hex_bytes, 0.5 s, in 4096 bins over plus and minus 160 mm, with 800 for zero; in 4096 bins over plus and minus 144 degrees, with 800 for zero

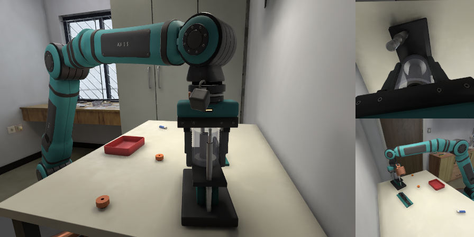R 53 164 348, -1 100 0, -100 -1 4, 56. Camera 1090, 0 22 98, 100 2 0

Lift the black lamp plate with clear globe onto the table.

8018083BA8007FD800961
